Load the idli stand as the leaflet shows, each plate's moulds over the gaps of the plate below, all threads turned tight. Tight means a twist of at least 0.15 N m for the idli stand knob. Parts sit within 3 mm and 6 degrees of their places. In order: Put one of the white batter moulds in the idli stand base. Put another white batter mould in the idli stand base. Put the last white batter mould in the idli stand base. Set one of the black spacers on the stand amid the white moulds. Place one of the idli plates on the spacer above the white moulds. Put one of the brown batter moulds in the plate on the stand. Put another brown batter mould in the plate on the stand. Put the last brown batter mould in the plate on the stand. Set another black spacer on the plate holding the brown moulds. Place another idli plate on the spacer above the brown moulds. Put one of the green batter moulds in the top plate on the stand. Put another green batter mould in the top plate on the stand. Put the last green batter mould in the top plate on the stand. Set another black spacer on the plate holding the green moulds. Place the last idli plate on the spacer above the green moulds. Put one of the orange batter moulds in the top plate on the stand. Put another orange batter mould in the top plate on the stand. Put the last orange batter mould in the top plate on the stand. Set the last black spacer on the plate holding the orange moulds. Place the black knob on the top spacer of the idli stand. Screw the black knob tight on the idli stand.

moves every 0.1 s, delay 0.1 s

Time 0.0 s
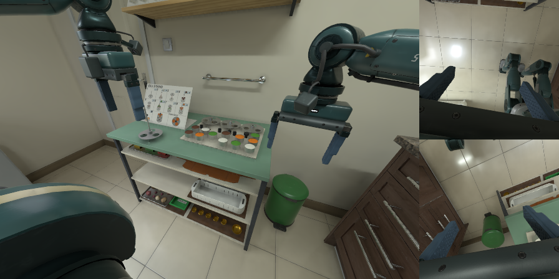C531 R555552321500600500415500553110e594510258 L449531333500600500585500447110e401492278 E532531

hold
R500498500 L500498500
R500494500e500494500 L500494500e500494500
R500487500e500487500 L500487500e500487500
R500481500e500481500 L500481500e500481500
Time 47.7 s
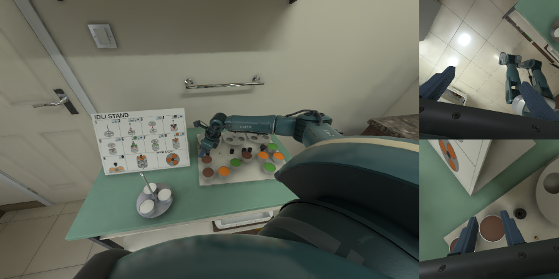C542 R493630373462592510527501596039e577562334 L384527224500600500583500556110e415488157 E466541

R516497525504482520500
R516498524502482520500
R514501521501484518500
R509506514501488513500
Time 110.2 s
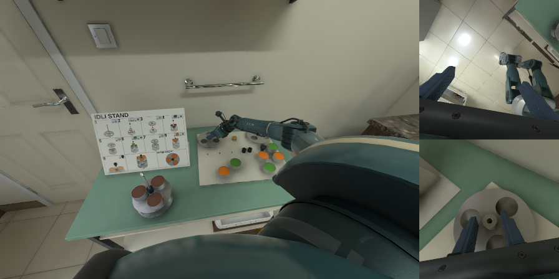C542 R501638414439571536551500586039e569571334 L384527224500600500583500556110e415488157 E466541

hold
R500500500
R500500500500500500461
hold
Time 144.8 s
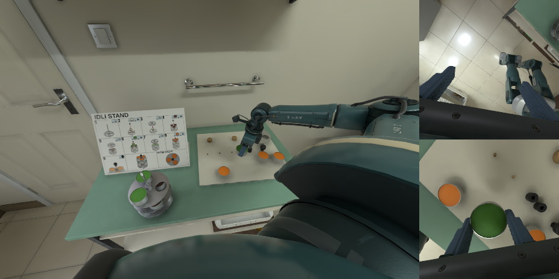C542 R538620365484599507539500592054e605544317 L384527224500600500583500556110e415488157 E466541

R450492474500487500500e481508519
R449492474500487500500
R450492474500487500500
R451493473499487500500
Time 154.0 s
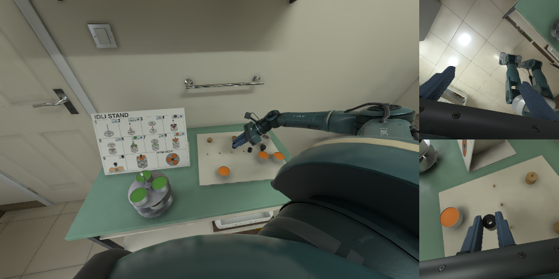C542 R530621377429571502502499600022e603549318 L384527224500600500583500556110e415488157 E466541

R454482468500492500500
R455483469500493500500
R456483469500493500500
R455483469500492501500
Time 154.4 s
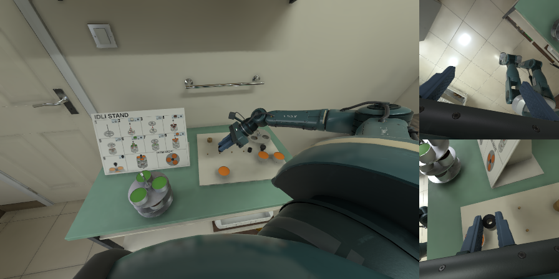C542 R511614364430571494492500600022e602548319 L384527224500600500583500556110e415488157 E466541

R455482469500492501500e486504513
R456483469500493500500
R455482469500493500500
R456483469499493500500
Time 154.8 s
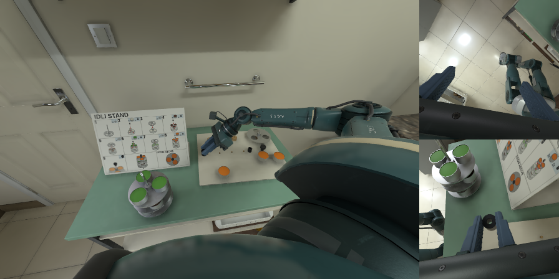C542 R493606351431571487481499598022e597550324 L384526224500600500583500556110e415488157 E466541

R456483469499492500500
R456483469500492500500
R455483469500493500500
R455483469500493501500
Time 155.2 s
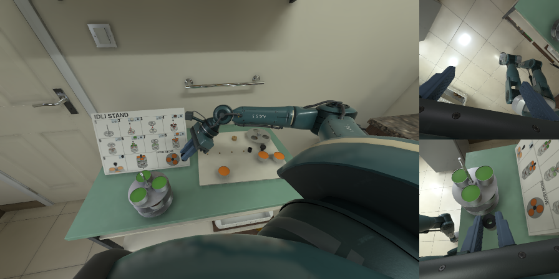C542 R474599338433571479470500595022e585554331 L384526224500600500583500556110e415488157 E466541

R456483469500493501500e459502517
R460484472500493500500
R469487478500495500500
R479492485500497500500
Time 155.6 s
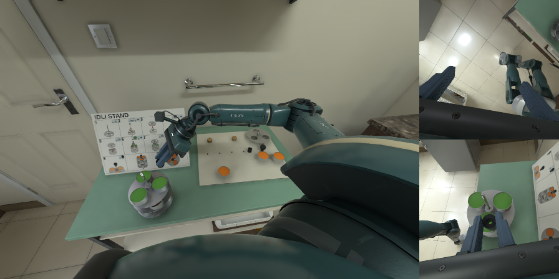C542 R458594327435571473462500592022e569556339 L384527224500600500583500556110e415488157 E466541

R490496493
R497498498500499500500
hold
hold
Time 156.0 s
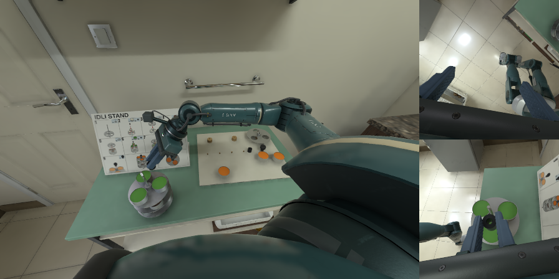C542 R452591323436571471459500591022e562556340 L384527224500600500583500556110e415488157 E466541

R496500498
R491501496
R484501493
R480501491
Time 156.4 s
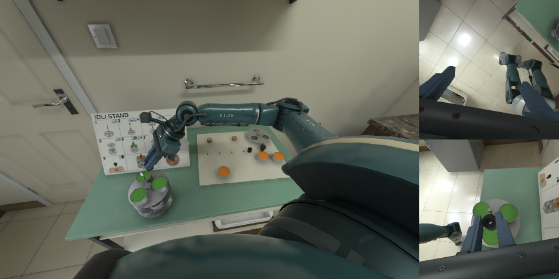C542 R450592322436571471459500591022e561556341 L384527224500600500583500556110e415488157 E466541

R483502492
R490503495
R496502498
hold
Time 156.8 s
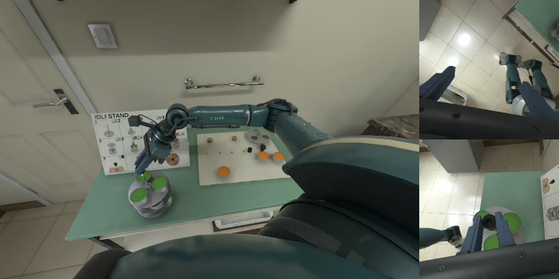C542 R444592319436571471459500591022e554557341 L384527224500600500583500556110e415488157 E466541

R500500500
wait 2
R500502500
R500505500
R500506500
R500506501
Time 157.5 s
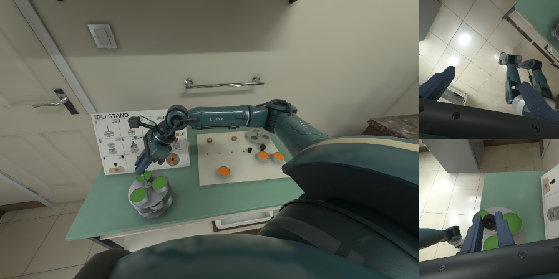C542 R444593319436571471459500591022e554558341 L384527224500600500583500556110e415488157 E466541

R500505501
hold
R500501500
hold
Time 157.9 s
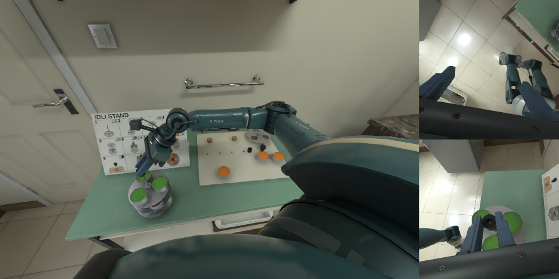C542 R443596319436571471459500591022e554559341 L384527224500600500583500556110e415488157 E466541

hold
R500505501
R500511501
R500522501
R500530501
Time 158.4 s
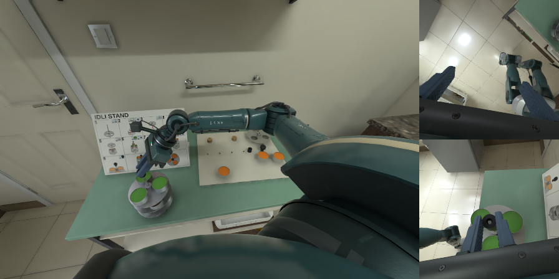C542 R443598319436571471459500591022e554560341 L384527224500600500583500556110e415488157 E466541

R500532501
R500529501
R500523501
R500514501e500503499
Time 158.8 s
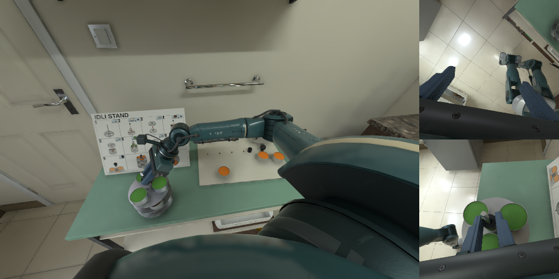C542 R443610319436571471459500591022e554566339 L384527224500600500583500556110e415488157 E466541

R500506501e500498501
hold
hold
hold
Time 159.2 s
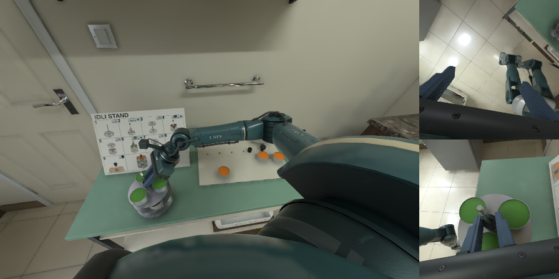C541 R443613319435571471459500591022e553566339 L384527224500600500583500556110e415488157 E466541

R500500500500500500500
hold
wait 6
R500500500500500500511
hold
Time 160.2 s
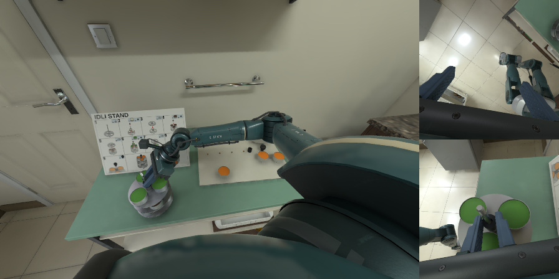C542 R443613319435571471459500591022e553566339 L384527224500600500583500556110e415488157 E466541

hold
hold
R501499501
R507496503
R514491507501501500500
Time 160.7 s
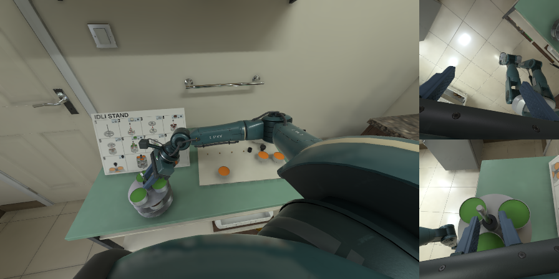C542 R444613319435571471459500591033e554566339 L384527224500600500583500556110e415488157 E466541

R525484514501502500500
R535481521500505500500
R544491529500513500500
R549503537500521500500
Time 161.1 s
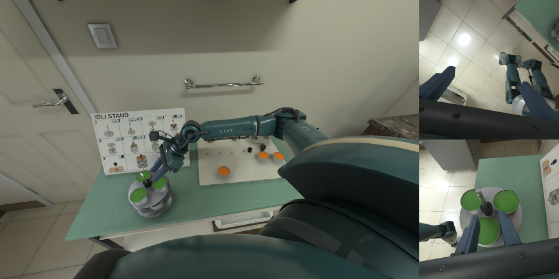C542 R453607325434571474462500593033e564562338 L384527224500600500583500556110e415488157 E466541

R550510541499525500500
R550510542499526500503
R552510542500526500500
R552510541500525500500
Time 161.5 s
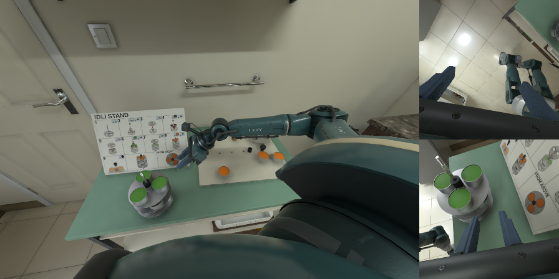C542 R471609339430571493490500600033e586557331 L384527224500600500583500556110e415488157 E466541

R552510542500526500500
R553510542500526499500
R553510541500526499500
R554510542500526500500
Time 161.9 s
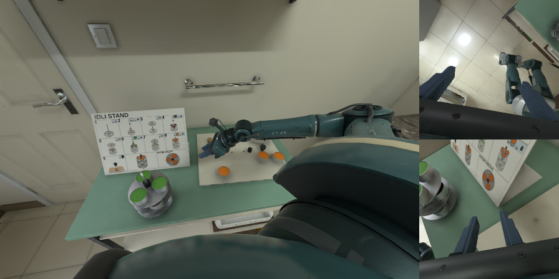C542 R496614358433571522531500595036e599550321 L384527224500600500583500556110e415488157 E466541

R554510541500526500500
R555509541500526500503
R554509541500526500500
R555510541500526500500
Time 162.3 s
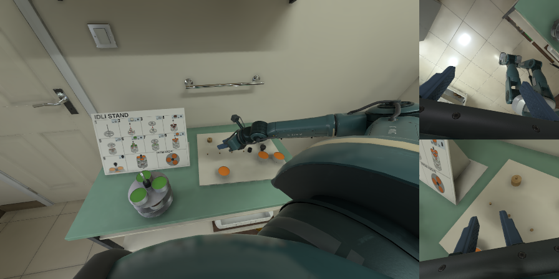C542 R519618376446571545564500577037e606545315 L384527224500600500583500556110e415488157 E466541

R555510540500526500500
R556509539500526500500
R557509540500526500500
R557510539500526500500
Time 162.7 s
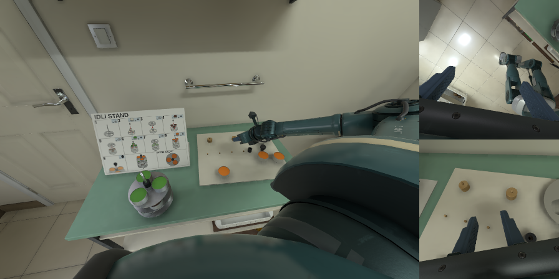C542 R542622392466571562587500549039e607544314 L384527224500600500583500556110e415488157 E466541

R555510538500526500500
R554510537500526500500
R552511535500525500500e489511512
R547512530500522500500
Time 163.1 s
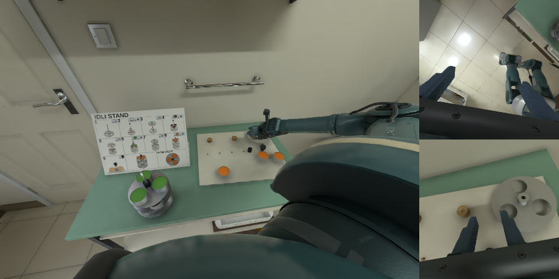C542 R565626408491571570599500513039e605547316 L384527224500600500583500556110e415488157 E466541

R531512521500514499500
R516514510500508499500
R505508504
hold
